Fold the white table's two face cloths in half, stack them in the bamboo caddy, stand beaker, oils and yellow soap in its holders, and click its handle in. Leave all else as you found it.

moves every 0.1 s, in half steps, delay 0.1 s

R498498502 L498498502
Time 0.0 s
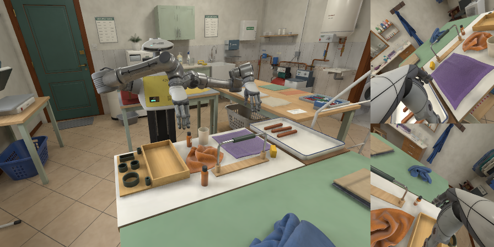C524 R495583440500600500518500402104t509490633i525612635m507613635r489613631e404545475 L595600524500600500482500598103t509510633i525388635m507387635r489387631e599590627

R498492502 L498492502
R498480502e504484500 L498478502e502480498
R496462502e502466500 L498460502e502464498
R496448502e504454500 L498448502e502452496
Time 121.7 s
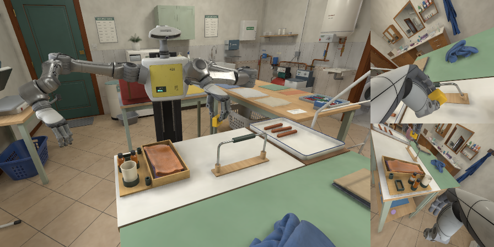C524 R365598431500600500582500443042t514522634i525580636m507580636r489580632e325527526 L529582441502600491422507562018t515469634i523435635m507435635r489436631e581551511

L385498512498516500500t503464485e434420464
L387498512496516502500t503464485e426418468
L387498510496516502500t503464485e419420471
L387496510498516502500t503464485e413436473
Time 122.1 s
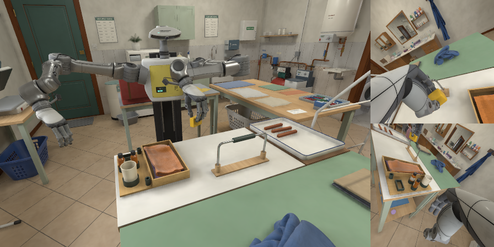C524 R365598431500600500582500443042t514522634i525580636m507580636r489580632e325527526 L505582443501599489430509571018t515469634i523435635m507435635r489436631e568534504

L387496510498516500500t503464485e411470471
L387496510496518500500t503464485e413496471
L387498510496518500500t503464485e413500475
L387498512496516502500t503464485
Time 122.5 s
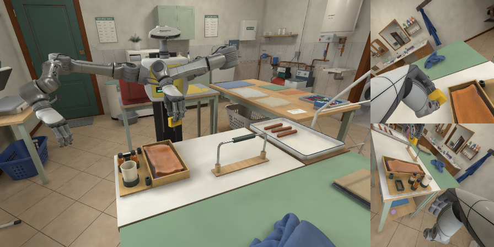C524 R365598431500600500582500443042t514522634i525580636m507580636r489580632e325527526 L481582444501599487439511578018t515469634i523435635m507435635r489436631e550525498

L387498512496516500500t503464485
L387498512496516500500t503464485
L387496510496516500500t503464485e404506491
L387496510496516502500t502464485e404502497
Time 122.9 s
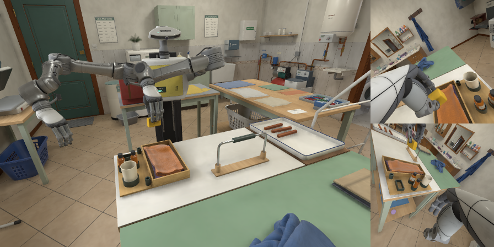C524 R365598431500600500582500443042t514522634i525580636m507580636r489580632e325527526 L457582446500599485448513585018t515469634i523435635m507435635r489436631e531526495

L387500510496518502500t502464485e404502503
L389508510496518500500t502464485
L401530510496516500500t502464485
L419558507496512502500t502464485m499509496
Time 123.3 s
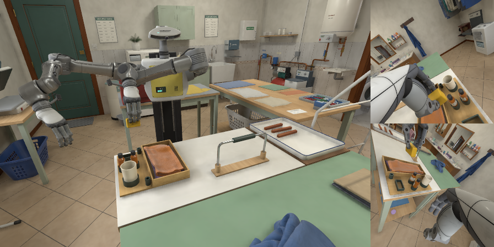C524 R365598431500600500582500443042t514522634i525580636m507580636r489580632e325527526 L433583448499599483459515590018t515469634i523435635m507435635r489436631e511526495

L450588505498508502500t502464485e448558501
L478604503t502464485e466562500
L496610502t502464485
L504606502t502464485
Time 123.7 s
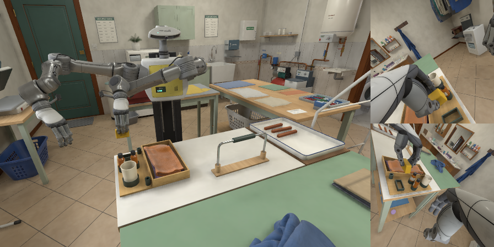C524 R365598431500600500582500443042t514522634i525580636m507580636r489580632e325527526 L420599448498598482464516592018t515469634i523435635m506435635r489436631e500536496

L504584502t502464485
L504558502t502464485
L502528502t501464485
L502508502t501464485
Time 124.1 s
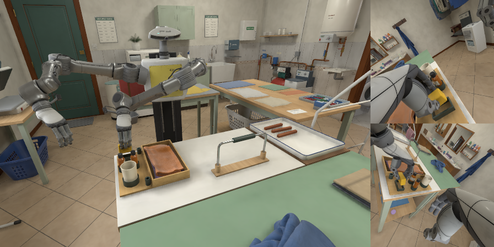C524 R365598431500600500582500443042t514522634i525580636m507580636r489580632e325527526 L420618448497598482464516592018t515469634i523435635m506435635r489436631e498548496

Lt501464485
Lt501464485
Lt501464485
L502498502t501464485
Lt501464485e492496502
L504498502t501465485
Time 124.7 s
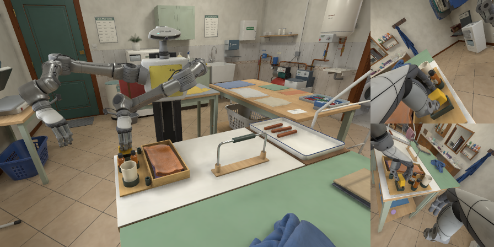C524 R365598431500600500582500443042t514522634i525580636m507580636r489580632e325527526 L420619448497598482464516592018t515469634i523435635m506435635r489436631e498550496

L504496502t501465485
Lt501465485
Lt500465485r499506497
Lt500465485
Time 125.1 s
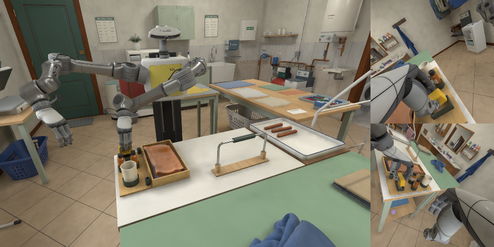C524 R365598431500600500582500443042t514522634i525580636m507580636r489580632e325527526 L421619448497598482464516592018t515469634i523435635m506435635r489436631e498549496

L502500502498504500500t500465485
L502506502494510498500t500465486r500505498
L502510502494510498500t500465486
L504510504t500465486
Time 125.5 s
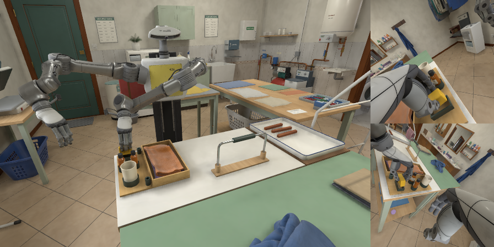C524 R365598431500600500582500443042t514522634i525580636m507580636r489580632e325527526 L421620448497598480467518593018t515469634i523435635m506435635r488437631e499549496

L504508506500502500500t500465485
L504504508504500500500t499465486
L504502504510500499500t499465486
L502504496518502497500t499465486
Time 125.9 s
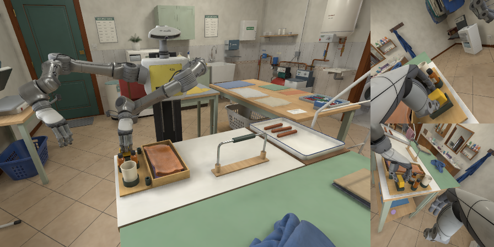C524 R365598431500600500582500443042t514522634i525580636m507580636r489580632e325527526 L421622449497598480470518594018t515469634i523435635m506435635r488437631e500550495

L500510492522502497500t499465486r501505498
L500512492520500497500t499465486
L500514494514500499500t499465486
L500518498t498465486
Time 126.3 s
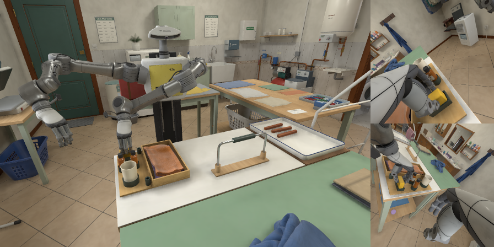C524 R365598431500600500582500443042t514522634i525580636m507580636r489580632e325527526 L421624447499600494471506595018t515469634i523435635m506435635r488436631e499551496

L502516502t498465486
L502508502t498465486
Lt498465486
Lt498465486
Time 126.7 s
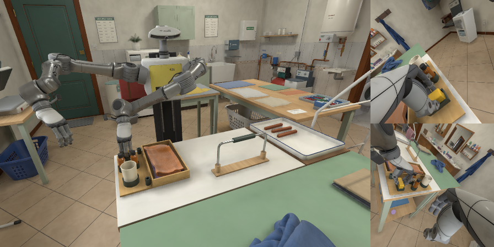C524 R365598431500600500582500443042t514522634i525580636m507580636r489580632e325527526 L421627447499600497471503596018t515469634i523435635m506435635r489436631e498553496

Lt498465486
Lt498481494i500511496m500504498r500502499
Lt500501500i500501500m500501500r500501500
Li500499500m500499500r500499500
hold
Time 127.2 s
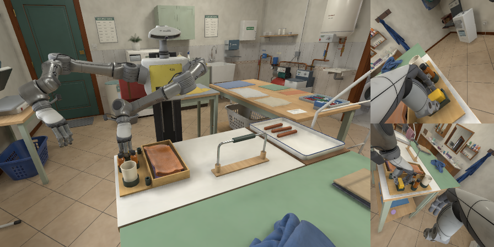C524 R365598431500600500582500443042t514522634i525580636m507580636r489580632e325527526 L421627447499600497471503596020t515471634i523434636m506435635r488436631e498553496

Lt500499500i500499500m500499500r500499500
Lt500500499i499499500m500499500r500499500
Lt499504500i499495500m500494500r500495500
Lt499507500i500490500m500490500r500489500
Li502490500m500490500r500489500
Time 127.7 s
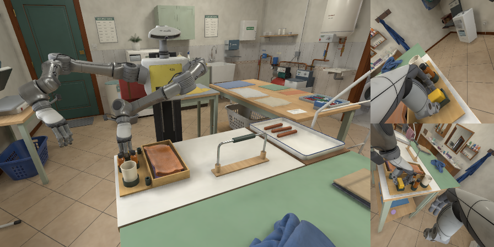C524 R365598431500600500582500443042t514522634i525580636m507580636r489580632e325527526 L421628447499600497471503596027t515474634i522430636m506430635r488432631e498553496

Lt500502500i502494500r500492500
Lt500499500m501498500
hold
hold
hold
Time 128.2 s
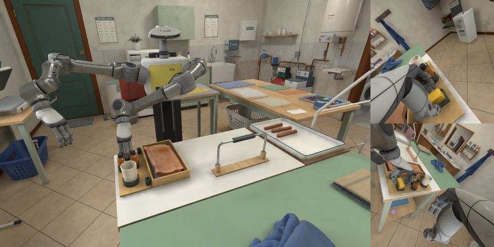C524 R365598431500600500582500443042t514522634i525580636m507580636r489580632e325527526 L421628447499600497471503596038t514477634i524422636m507423635r488422631e498553496

L502484502e496484502
L502458502
L502428502
L502406504
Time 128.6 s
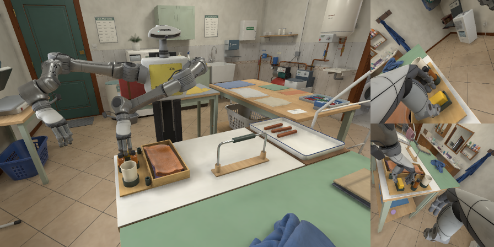C524 R365598431500600500582500443042t514522634i525580636m507580636r489580632e325526526 L421622447499600496471503596038t514477634i524422636m507423635r488422631e498550496

L510390501
L522388499e522430499
L548404497
L576426494
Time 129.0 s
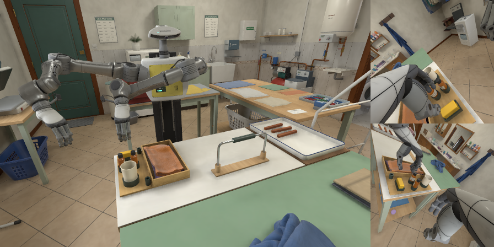C524 R365598431500600500582500443042t514522634i525580636m507580636r489580632e325527526 L424601447499600496471504596038t514477634i524422636m507423635r488422631e502538495

R504496502500500500500 L601454490502498500500
R504498502 L613480488
L615494488502498498500e598492500
L615498490502498498500e598490506
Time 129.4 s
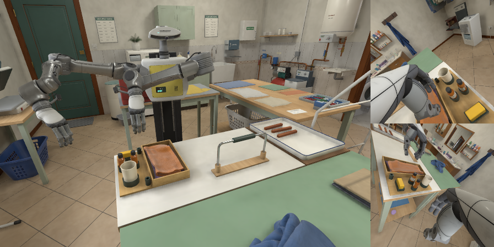C524 R365598431500600500582500443042t514522634i525580636m507580636r489580632e325527526 L444593444499600497470503595038t514477634i524422636m507423635r488422631e521531494

L615498490e596496509
L617500491502498500500e597498515
L617498489
L617498489502498498500
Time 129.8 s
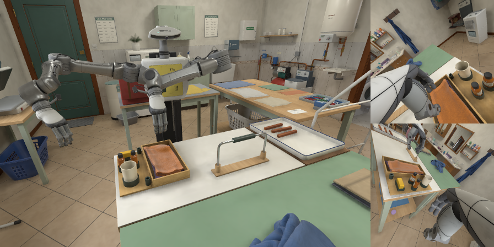C524 R365598431500600500582500443042t514522634i525580636m507580636r489580632e325527526 L468593442499600497469502595038t514477634i524422636m507423635r488422631e542529496

L615498490502498498500
L615498490e582498533
L615498490500498500500
L615496488500496500500
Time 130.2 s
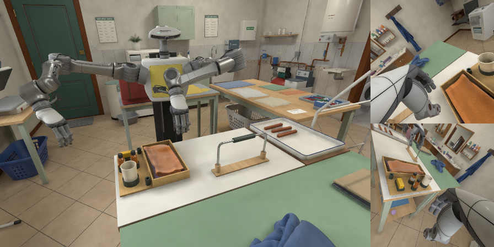C524 R365598431500600500582500443042t514522634i525580636m507580636r489580632e325527526 L492593439500600498468502595038t514477634i524422636m507423635r488422631e562529502

L615498488
L615496488e568502544
L615498490502498500500e562496546
L615496490e556496545
